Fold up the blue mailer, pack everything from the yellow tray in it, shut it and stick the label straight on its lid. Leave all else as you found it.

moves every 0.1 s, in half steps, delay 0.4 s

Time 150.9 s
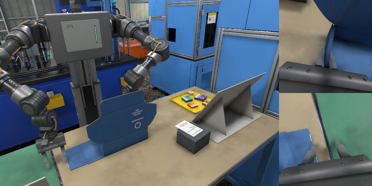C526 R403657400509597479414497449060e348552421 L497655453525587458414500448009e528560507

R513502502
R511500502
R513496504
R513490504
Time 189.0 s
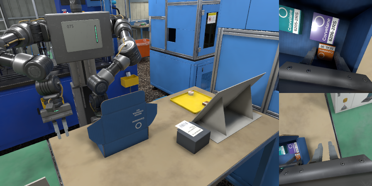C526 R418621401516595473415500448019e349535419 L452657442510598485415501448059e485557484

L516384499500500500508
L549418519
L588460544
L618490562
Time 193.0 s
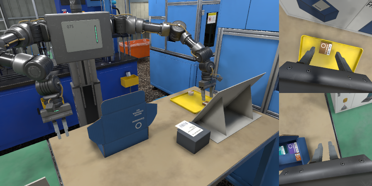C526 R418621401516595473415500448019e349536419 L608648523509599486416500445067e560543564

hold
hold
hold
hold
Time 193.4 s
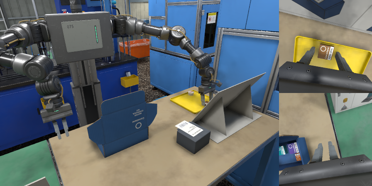C526 R418622401516595473415500448019e349536419 L608656522509599485416500446065e558550561

L500492500
L500454500
L498412500
L489390496
L474398491
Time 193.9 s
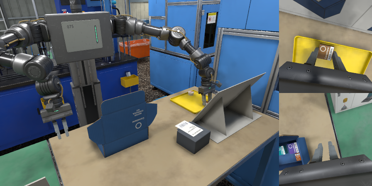C526 R418622401516595473415500448019e349536419 L608657522509598485416499446044e558550561

L448424476
L422452458
L395478443e501476504
L379492434
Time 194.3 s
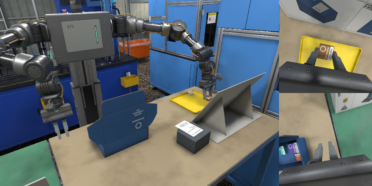C526 R418622401516595473415500448019e349536419 L607643522510598485416500446044e561540567

L368500432
L368502432
L366502431500502500500
L368502431e493498424
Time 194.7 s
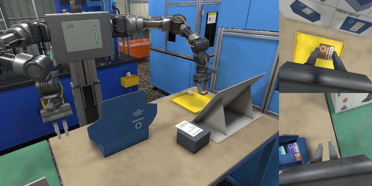C526 R418621401516595473415500448019e349536419 L596632516510598485416500446044e561532572

L368500431
L368500432
L368500432
L368502432
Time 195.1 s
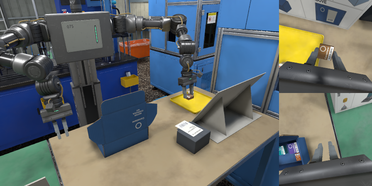C526 R418621401516595473415500448019e349535419 L567632502510598485416500446044e561532565

L370500432
L368502432500502502500e441506379
L368502432
L368502432
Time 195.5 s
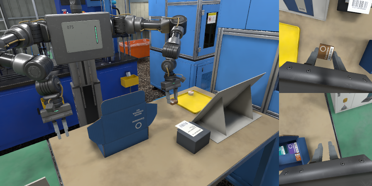C526 R418622401516595473415500448019e349536419 L540633488510598485416500446044e557533545

L368502432
L370498430
L368500432500502500500e392506399
L371502434
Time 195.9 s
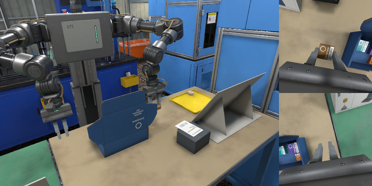C526 R418621401516595473415500448019e349535419 L514633474509598485415500447044e546535522

L375506437
L391510444
L432508465
L475502487
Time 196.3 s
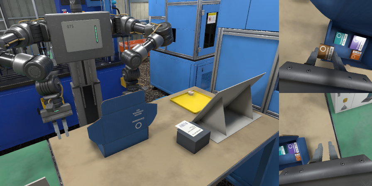C526 R418622401516595473415500448019e349536419 L488633461509599485415500447044e527538500

hold
hold
hold
hold
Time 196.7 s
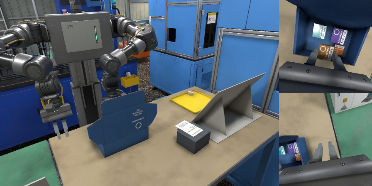C526 R417622401516595473415500448019e349536419 L466635450509599486415500448044e507541488

L498532500
L498568502
L497592505
L497588505
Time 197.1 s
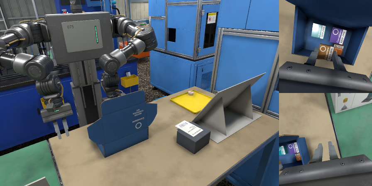C526 R418621401516595473415500448019e349536419 L466635450509598485415500448044e507541488

L497566505
L499544504
L500520500
L500512500500500500511
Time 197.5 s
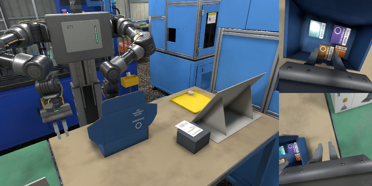C526 R418622401516595473415500448019e349536419 L466646450509599486415500448044e505549488

hold
hold
hold
L500492502
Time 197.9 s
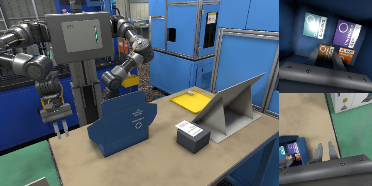C526 R417622401516595473415500448019e349536419 L466656451509598485415500448044e503556489

L502450498e507462493
L505402495e518426490
L509376494
L517384505500500500503
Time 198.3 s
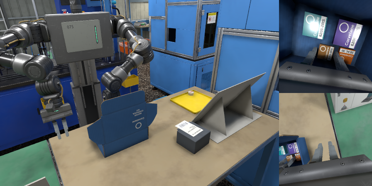C526 R418622401516595473415500448019e349536419 L466657450509599485415500448055e503556489

L546422536
L579464570
L604494593
L612502602e611490584
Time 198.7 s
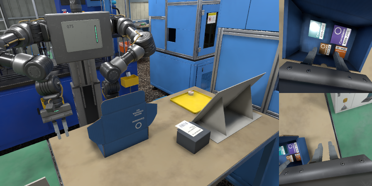C526 R418622401516595473415500448019e349535419 L466642450509598485415500448055e506545488

L611504604
L608504603
L608504603
L608504603
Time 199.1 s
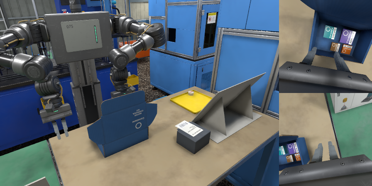C526 R417622401516595473415500448019e349535419 L480631461509598485415500448058e522537497

L611504604e577492642
L611504604
L608504603
L608504603
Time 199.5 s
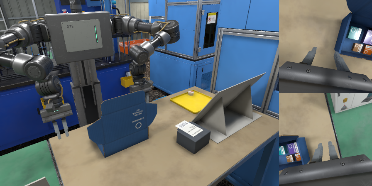C526 R418622401516595473415500448019e349536419 L499632479509598485415500448058e544537518

L608504603
L608504603
L611504604
L610504602
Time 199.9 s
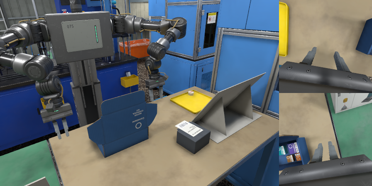C526 R418622401516595473415500448019e349535419 L524633502509598485415500448058e558536549

L610504600
L610504600
L608504601
L608504603
